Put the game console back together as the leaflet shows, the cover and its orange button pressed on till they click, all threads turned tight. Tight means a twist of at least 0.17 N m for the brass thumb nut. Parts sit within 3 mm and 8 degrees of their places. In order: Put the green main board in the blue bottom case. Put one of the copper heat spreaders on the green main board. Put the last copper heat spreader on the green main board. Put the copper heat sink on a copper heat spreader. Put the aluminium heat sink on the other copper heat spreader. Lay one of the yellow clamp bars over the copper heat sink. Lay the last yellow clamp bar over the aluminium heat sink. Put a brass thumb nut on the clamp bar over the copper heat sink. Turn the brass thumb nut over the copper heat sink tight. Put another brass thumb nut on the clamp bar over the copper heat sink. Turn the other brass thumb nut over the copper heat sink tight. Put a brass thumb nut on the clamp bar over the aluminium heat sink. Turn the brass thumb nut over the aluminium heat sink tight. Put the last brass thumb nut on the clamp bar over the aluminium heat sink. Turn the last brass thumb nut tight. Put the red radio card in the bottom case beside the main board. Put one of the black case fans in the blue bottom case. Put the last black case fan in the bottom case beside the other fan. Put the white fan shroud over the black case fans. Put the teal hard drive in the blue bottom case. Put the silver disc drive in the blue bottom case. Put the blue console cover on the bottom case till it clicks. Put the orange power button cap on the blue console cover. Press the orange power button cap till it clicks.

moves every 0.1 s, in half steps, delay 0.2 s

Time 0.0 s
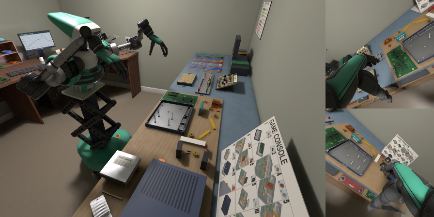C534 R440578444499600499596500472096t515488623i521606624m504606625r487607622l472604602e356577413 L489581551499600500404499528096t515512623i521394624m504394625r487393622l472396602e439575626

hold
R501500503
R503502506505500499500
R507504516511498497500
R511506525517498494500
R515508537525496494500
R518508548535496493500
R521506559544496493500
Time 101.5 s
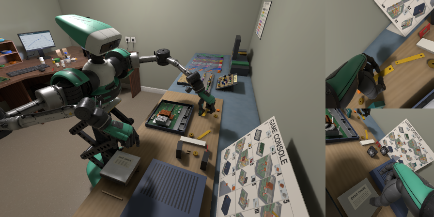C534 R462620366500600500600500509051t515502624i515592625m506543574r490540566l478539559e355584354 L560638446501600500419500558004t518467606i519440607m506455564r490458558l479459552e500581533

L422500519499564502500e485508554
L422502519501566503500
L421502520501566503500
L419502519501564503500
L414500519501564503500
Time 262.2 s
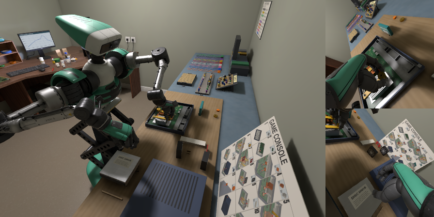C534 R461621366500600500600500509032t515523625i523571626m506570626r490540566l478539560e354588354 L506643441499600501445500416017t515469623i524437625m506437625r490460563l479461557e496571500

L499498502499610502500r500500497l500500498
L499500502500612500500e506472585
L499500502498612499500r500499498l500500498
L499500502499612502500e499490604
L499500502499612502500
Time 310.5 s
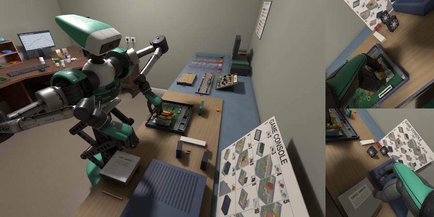C534 R461621366500600500600500509032t515523625i523571626m506570626r490540566l478539560e354588354 L485642449499600501418499558017t516470624i524438625m506438625r490459557l479459552e495561538

L502498504497574501500
L502500504499568502500r500498499
L503500502499564502500e500510512
L503500502497562501500e511552516
L503500502497562501500e519578518
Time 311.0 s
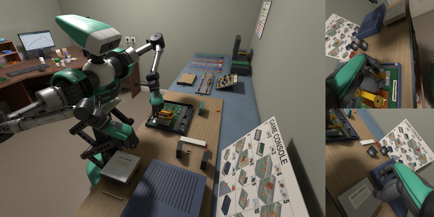C534 R461621366500600500600500509032t515523625i523571626m506570626r490540566l478539560e354588354 L485642449499600501483499599017t516468624i524437626m506437626r490458556l478458551e490559550

L503500502500572500500e523594504
L503500502500586500500
L503500502501600503500t498491497m500508497
L503500502501608503500
L503500502499612502500
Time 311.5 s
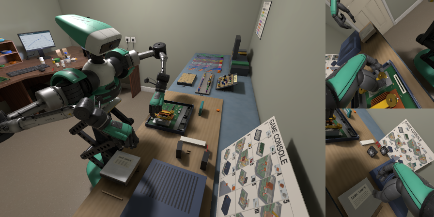C534 R461620366501600500600500509032t515523625i523571626m506570626r490540566l478539560e354587354 L485642449500600500545500589017t516468624i524437626m506437626r490457556l478458551e494576551

L502500501500612500500e523516402
L502500501500612500500
L503500499502614501500e508500396
L503500499502598501500t500494499i499504499m500505498e501484412
L500500500501556498500t500499500i500501500m500501500
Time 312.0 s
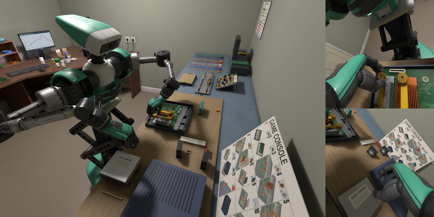C534 R461621366500600500600500509032t515523625i523571626m506570626r490540566l478539560e354588354 L486642449499600499599501511017t514469624i524438625m506436626r490457556l478458551e500583530

L500500500501502498500t500501500i500499500m500499500
L501500503503446499500t500501500i500498500m500498500
L501500503502406501500t500502500i500498500m500498500e498498582
L501500503500388500500t500502500i500497500m500498500
L500498500500386500500t500505500i500494500m500495500r500502502l500501502e485488600
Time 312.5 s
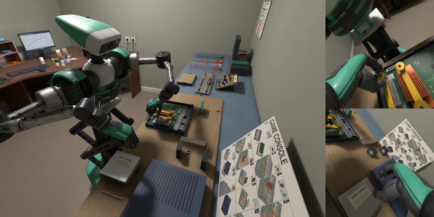C534 R461621366500600500600500509032t515523625i523571626m506570626r490540566l478539560e354588354 L486642449499600500598501482020t514471624i524437626m506435626r490457556l478458551e501582522

L499498502500386500500i500494499m500496499r500501504l501502503
L499498502497388501500t501503500i500497500r500503504l501502505e471472592
L499498502497392501500r500501506
L498496499497398501500m501500500r500500504e471446550
L497496498497410501500r500500504l500500502
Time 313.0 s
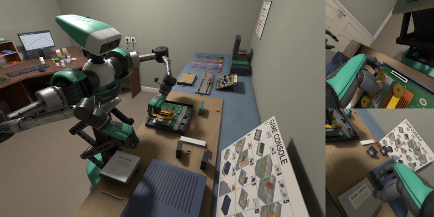C534 R461621366500600500600500509032t515523625i523571626m506570626r490540566l478539560e354588354 L486642450499600501568499573031t514476624i524430625m506430625r490459559l479460554e497578546

L496496500497424501500
L496498500500432500500r500500502l500500502e488464505
L497498501500432500500
L497500501500428500500r500500501l500500501
L498498499500426500500
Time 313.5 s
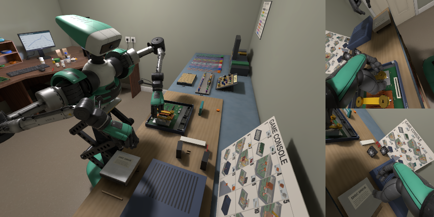C534 R461620366500600500600500509032t515523625i523571626m506570626r490540566l478539560e354588354 L486642450499600500504500600031t515476624i524430626m507430625r490460565l478461558e491566553

L499498497500416500500
L499498497500400500500l501500501
L499500497500390500500e527492395
L499500497501386498500
L499500497503386499500e518496371
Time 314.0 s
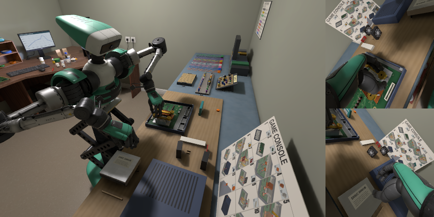C534 R461620366500600500600500509032t515523625i523571626m506570626r490540566l478539560e354588354 L485642450498600500439499579031t515476624i524430626m507430625r490460566l478461559e494566545

L499500497503386499500t500499500i500502500m500501500
L500500500503386499500t500494500i500508500m500507500e501514392
L497500501503388502500t500489500i500511500m500512500e490500403
L497500501503420502500t500496499i500502499m499502499l500500499e486486434
L498500499503462499500t501494498i499501499m499500499r500500498l500500498
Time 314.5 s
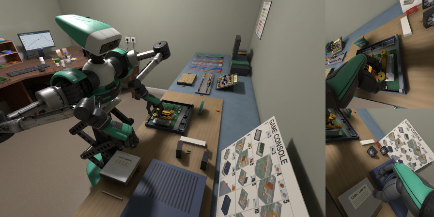C534 R461621366500600500600500509032t515523625i523571626m506570626r490540566l478539560e354588354 L486642449499600499402499479027t515474624i524433626m507432625r490460566l479461560e498566516

Lt502490497i499503498m499502498r500500497l500500497
Lr500500497
L499498502501502503500t502489497i499506498m500505498r500500497l501500497
L501498503502530501500r500500497
L501498503500570500500r500500497l501499498
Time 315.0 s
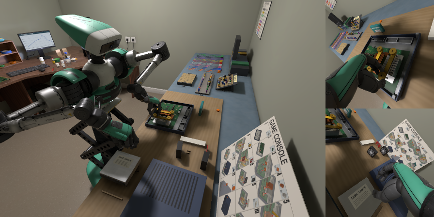C534 R461620366500600500600500509032t515523625i523571626m506570626r490540566l478539560e354588354 L485642449500600500416499446018t514470624i524437625m506436624r490460563l479461557e496564507

L501498503498594499500t500489497i499506499r500500497l500500498
L501498503498602499500l500500498e499480585
L501498503500604500500m500503499r500499497l500500498
L501498503500604500500t500490497r500499498
L501498503498576499500t500496499i500503499m500501500r499500500e490502587
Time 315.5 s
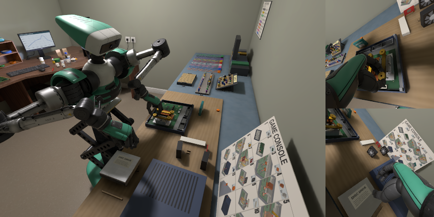C534 R461620366500600500600500509032t515523625i523571626m506570626r490540566l478539560e354588354 L485642449499600500400499502017t516469624i523437625m506437624r490460559l479460553e497561520

L500498504498536499500t500501500i500500499m500500499r500501502l500500501
L499498502500482500500i500499500m500499500
L500500500499432502500t499502500i499499500m500498500e508498431
L501500498500404500500t499502500i499499500m500497500
L500500500502398501500t499500501i500501500m500499501r500500504l500501504e504508398
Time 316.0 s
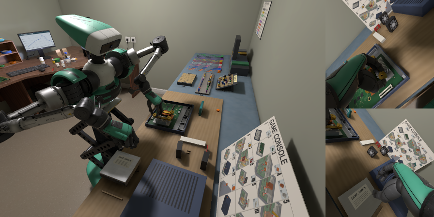C534 R461620366500600500600500509032t515523625i523571626m506570626r490540566l478539560e354588354 L485642450499600500411499546020t516471624i524435625m506436624r490460559l479460553e495561534

L498500499502396501500t499496500m500503501r500499507l500501506
L498500499502398501500t499500500i501500500m500503501e496512416
L499502497503426499500t501500500m500504500
L501500498501466498500m500505500
L500498500500492500500t501495499i499503499m500501499e497494494
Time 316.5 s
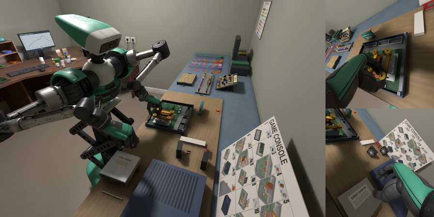C534 R461621366500600500600500509032t515523625i523571626m506570626r490540566l478539560e354587354 L485642450498600500408498460021t514472624i524435626m506436625r491460565l478461559e496564511

Lt501491498i499505499m500502499r500500498l501499498
Lt501493499i499503500m500501499r500500497
Li500503499l501500497
L502500501500526500500t500493498i499504499m500502499r499500497l500500498
L502500501500560500500t500492498i499505499m500503499r499500497l500500498
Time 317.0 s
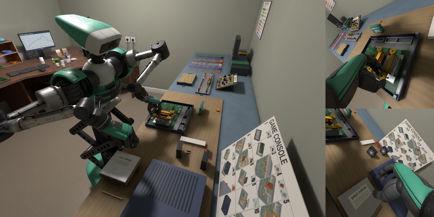C534 R461620366500600500600500509032t515523625i523571626m506570626r490540566l478539560e354587354 L485642449499600500415499447018t515470624i524436625m506439625r491459564l479460558e496563507

L501498503500582500500t500491498r500500497l500500498
L499498502500588500500t501489497i500505499m500503499r500500497l500499498e500484570
L499500502498588499500t500488497i500506498m500504499l500499498
L499500502497588501500t500489497r500500498e494494592
L499498502499564502500t500495499i499503499m500502499r500500499
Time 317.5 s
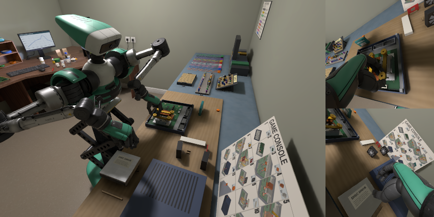C534 R461620366500600500600500509032t515523625i523571626m506570626r490540566l478539560e354587354 L485642449499600501400499496017t515470624i524436626m506439625r490460560l479460554e496561518

L499498502500530500500t500501500i499500500m500499500r500500501l500501501
L498500499500480500500t500502500i499499500
L499500497500434500500t499502500i500499500m500498500e505500429
L499500497500406500500t500503500i500498500m500498500
L499500497500398500500t499498500i500501500m500501500r500500505l501501504e501512408
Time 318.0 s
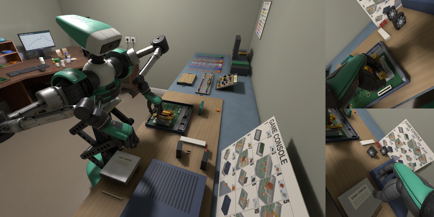C534 R461620366500600500600500509032t515523625i523571626m506570626r490540566l478539560e354588354 L485642450499600500406499533019t516471624i524435626m506438625r490460559l478460554e496560529

L498500499502396501500t500498500i500506500m500504500r500500506l501501506
L500500500502398501500t500499500m501500500e497522431
L500500500500426500500t500498500i500501500m501500500
L498500499t501493498i499502499m500502499l500499500
L498500499502492501500t502487497i499504498m499505498r500500497l500500498
